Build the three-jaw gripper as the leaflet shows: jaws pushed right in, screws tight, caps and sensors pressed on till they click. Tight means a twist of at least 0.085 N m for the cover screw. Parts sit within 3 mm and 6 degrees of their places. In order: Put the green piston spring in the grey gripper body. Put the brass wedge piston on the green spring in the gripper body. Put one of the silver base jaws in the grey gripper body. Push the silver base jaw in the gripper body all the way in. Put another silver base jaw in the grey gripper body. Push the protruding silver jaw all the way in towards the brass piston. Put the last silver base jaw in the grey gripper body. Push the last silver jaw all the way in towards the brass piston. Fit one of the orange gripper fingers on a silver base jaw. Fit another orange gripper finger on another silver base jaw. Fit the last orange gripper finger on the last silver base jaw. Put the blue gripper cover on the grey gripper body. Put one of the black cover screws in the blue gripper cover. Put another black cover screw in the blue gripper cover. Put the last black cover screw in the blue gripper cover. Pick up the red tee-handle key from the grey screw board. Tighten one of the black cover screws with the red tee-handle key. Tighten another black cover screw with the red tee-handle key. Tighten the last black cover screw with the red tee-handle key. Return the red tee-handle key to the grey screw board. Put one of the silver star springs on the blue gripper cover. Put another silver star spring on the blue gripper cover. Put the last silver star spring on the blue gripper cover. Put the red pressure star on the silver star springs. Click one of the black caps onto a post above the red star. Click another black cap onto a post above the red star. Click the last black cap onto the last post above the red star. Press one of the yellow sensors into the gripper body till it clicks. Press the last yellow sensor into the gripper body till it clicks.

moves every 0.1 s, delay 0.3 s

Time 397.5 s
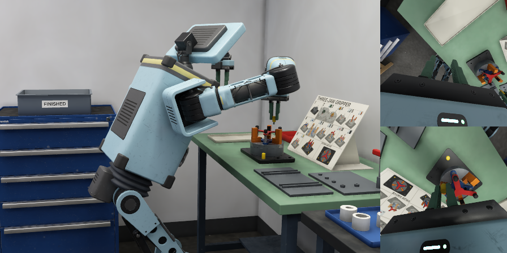C510 R590577753500600500407500537013e585528676 L543549852500600500577500436038e476527871

R472507551501487500500
R476516544501489500500
R485533529501492499500
R493548514500496500500
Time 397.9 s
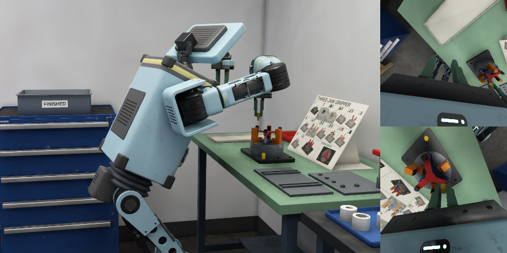C510 R575578780499600499401499514013e579529706 L543549852500600500577500436038e476527871

R498551504500499500500
R500546501
R501532500
R500520499
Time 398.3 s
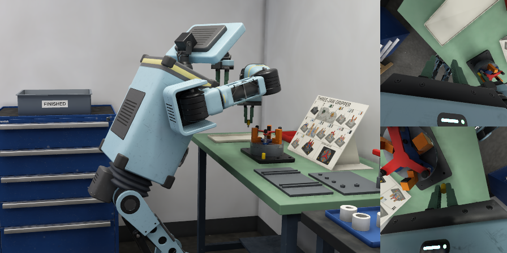C510 R569593791499600499400499504013e578538714 L543549852500600500577500436038e476527871

R500510500e500500499
Re500500499
R501501500
hold
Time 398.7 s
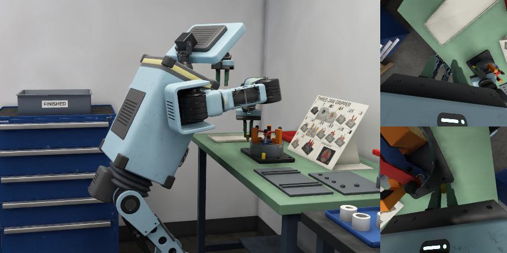C510 R569605791500600500400500504013e579543715 L543549852500600500577500436038e476527871

hold
hold
hold
R500507500
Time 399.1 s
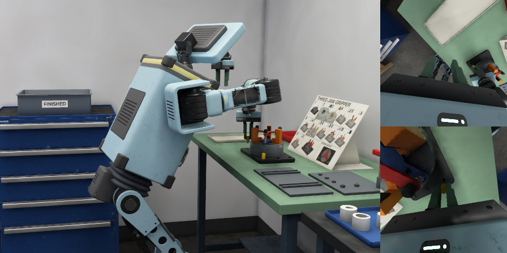C510 R569607791500600500400500504013e579543715 L543549852500600500577500436038e476527871

R500514500
R499516500500499500500
R500513500
R500511500
R500509500
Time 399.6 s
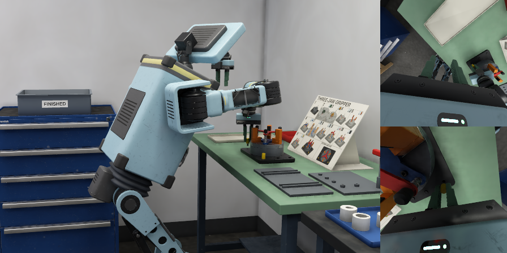C510 R569610791500600500400500504013e579545715 L543549852500600500577500436038e476527871

R500505500
hold
hold
R500504500
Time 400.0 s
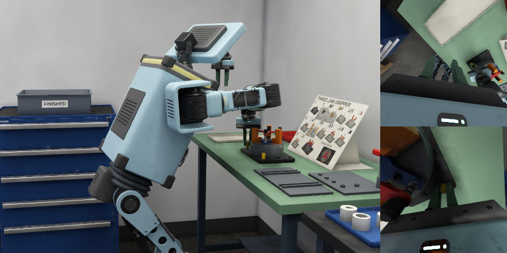C510 R569615791500600500400500503013e579547715 L543549852500600500577500436038e476527871

R500508500
R500510500
R500511500
R500512500
hold
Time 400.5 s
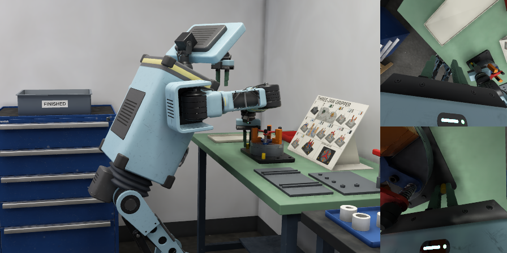C510 R569616791500600500400500503013e579548715 L543549852500600500577500436038e476527871

hold
R500507500
R500503500
R500500500
R500498500
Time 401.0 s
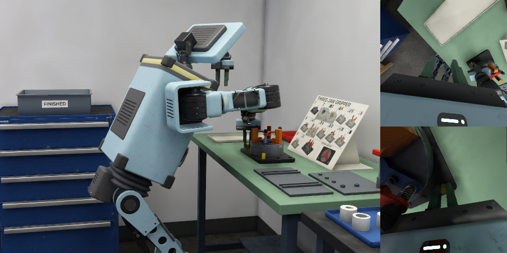C510 R569616791500600500400500503014e579549715 L543549852500600500577500436038e476527871

R500497500
hold
hold
R500497500500500500510
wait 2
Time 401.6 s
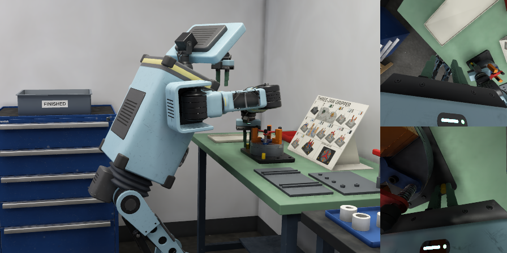C510 R569616791500600500400500503013e579549715 L543549852500600500577500436038e476527871

hold
hold
hold
R499495500
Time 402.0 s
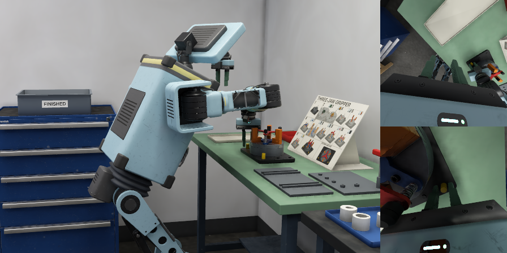C510 R569616791500600500400500503023e579548715 L543549852500600500577500436038e476527871

R499485500
R500471500
R500458500
R500449499
R502445498e496469497
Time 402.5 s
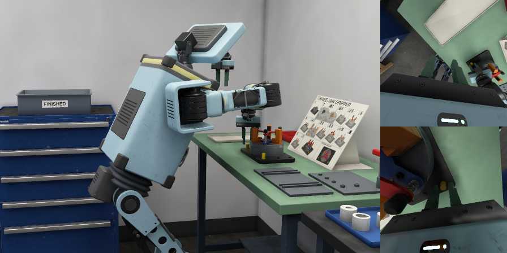C510 R569611791500600500400500503023e579547715 L543549852500600500577500436038e476527871

R508447491e497469492
R516452482
R524460473500500500536
R528467468
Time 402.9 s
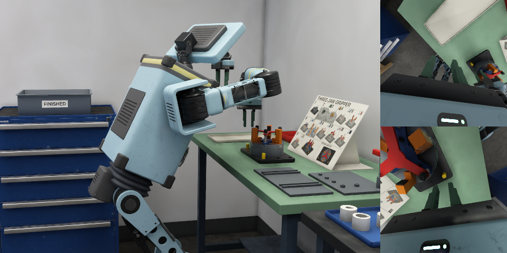C510 R569589790500600500400500503023e578536713 L543549852500600500577500436038e476527871

R528474468
R525479472
R518484480
R511490487
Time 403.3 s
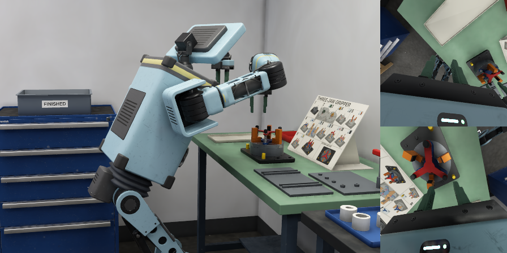C510 R582571776500600500400500503059e581526700 L543549852500600500577500436038e476527871

R507495493
R504498497
R502499499
hold
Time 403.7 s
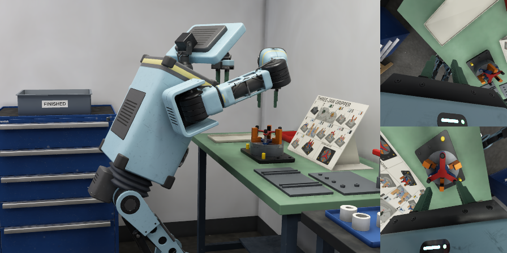C510 R587566770500600500400500503059e582524694 L543549852500600500577500436038e476527871

hold
hold
hold
hold
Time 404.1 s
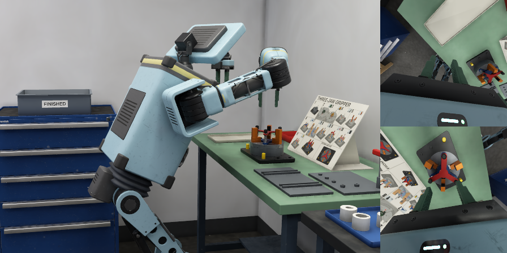C510 R588566770500600500400500503059e582524694 L543549852500600500577500436038e476527871

hold
hold
hold
hold
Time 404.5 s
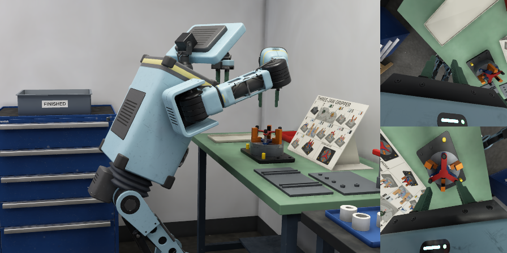C510 R588566770500600500400500503059e582524694 L543549852500600500577500436038e476527871

hold
hold
hold
hold
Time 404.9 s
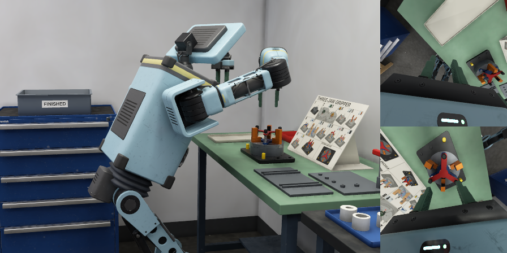C510 R588566770500600500400500503059e582524694 L543549852500600500577500436038e476527871

done
